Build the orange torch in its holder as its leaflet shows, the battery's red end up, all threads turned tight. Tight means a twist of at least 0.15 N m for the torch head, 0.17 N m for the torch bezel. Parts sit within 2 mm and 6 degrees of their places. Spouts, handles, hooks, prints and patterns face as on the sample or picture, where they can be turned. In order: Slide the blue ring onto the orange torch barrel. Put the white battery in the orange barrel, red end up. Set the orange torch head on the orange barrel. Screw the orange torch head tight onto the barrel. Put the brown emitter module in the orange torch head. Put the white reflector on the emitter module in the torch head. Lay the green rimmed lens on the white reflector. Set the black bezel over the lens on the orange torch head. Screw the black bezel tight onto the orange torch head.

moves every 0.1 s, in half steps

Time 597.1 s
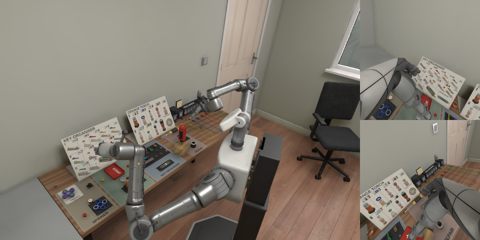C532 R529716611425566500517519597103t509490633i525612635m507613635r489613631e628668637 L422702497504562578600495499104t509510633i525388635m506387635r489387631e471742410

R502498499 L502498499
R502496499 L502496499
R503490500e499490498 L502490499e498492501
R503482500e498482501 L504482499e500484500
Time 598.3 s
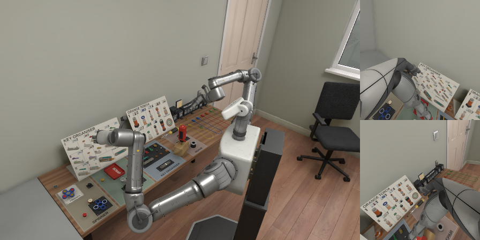C532 R529696611425566500517519597103t509490633i525612635m507613635r489613631e628652637 L423683497504562578600495499104t509510633i525388635m506387635r489387631e471724410

R502458499e499454498 L502458499e500460503
R502456499e499454498 L502456499e500458503
R504458499e497456500 L503458498e500460500
R504456499e497456500 L503456498e500458500
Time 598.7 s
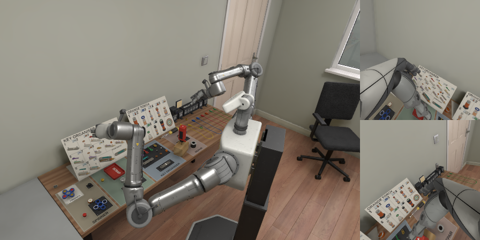C532 R529687611425566500517519597103t509490633i525612635m507613635r489613631e628643637 L422674497504562578600495499104t509510633i525388635m506387635r489387631e471715410

R502454499e499454498 L503454500e500456503
R502456499e499454498 L503454500e500458503
R502460499e497456500 L502458499e500460503
R503460500e497456500 L502460499e501462502
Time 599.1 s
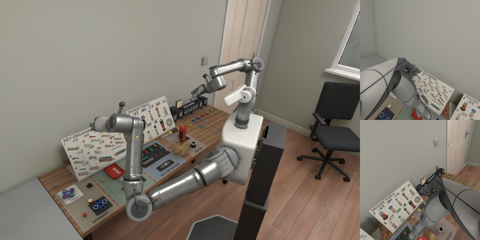C532 R529678611425566500517519597103t509490633i525612635m507613635r489613631e628634637 L422665497504562578600495499104t509510633i525388635m506387635r489387631e471706410

R503456500e499454498 L502456499e501460502
R503452498e499454498 L504452499e498456501
R503454498e499456498 L504454499e498458501
R502458499e497456500 L502458499e500462503
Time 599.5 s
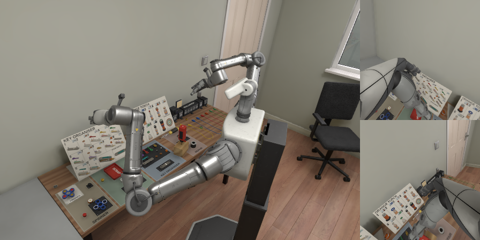C532 R529669611425566500517519597103t509490633i525612635m507613635r489613631e628625637 L423656497504562578600495499104t509510633i525388635m506387635r489387631e471697410

R503458500e497456500 L502458499e500460503
R503456500e499454498 L502456499e500458500
R503458498e499454498 L503458498e500460500
R503460498e496456498 L504458499e500462503
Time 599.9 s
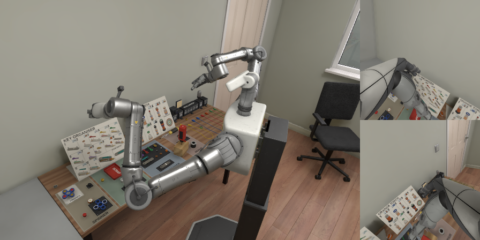C532 R529660611425566500517519597103t509490633i525612635m507613635r489613631e628616637 L422647497504562578600495499104t509510633i525388635m506387635r489387631e471688410

R502458499e497456500 L503458500e500460503
R503456500e499456498 L502456499e498458501
R503458500e499456498 L502458499e500460500
R503456498e497456500 L503456498e500460503
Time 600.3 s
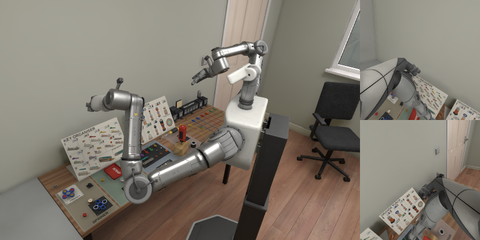C532 R529652611425566500517519597103t509490633i525612635m507613635r489613631e628607637 L422638497504562578600495499104t509510633i525388635m506387635r489387631e471680410

R503456498e497454500 L504456499e500458503
R503458500e497454500 L504456499e500458503
R503458500e497452500 L502458499e501460502
R502462499e496450498 L502462499e503462500
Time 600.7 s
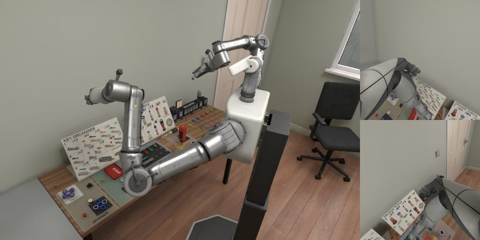C532 R529643611425566500517519597103t509490633i525612635m507613635r489613631e628598637 L422629497504562578600495499104t509510633i525388635m506387635r489387631e471671410

R503470498e496458498 L502470499e503470500
R503478498e497472500 L503478498e501480502
R503486500e497486500 L504486499e500488503
R503494500
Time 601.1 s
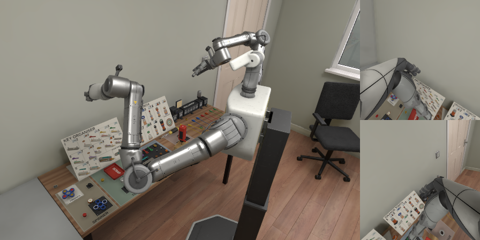C532 R529639611425566500517519597103t509490633i525612635m507613635r489613631e628592637 L423626497504562578600495499104t509510633i525388635m506387635r489387631e471666410

hold
hold
hold
B500502500
B502511499
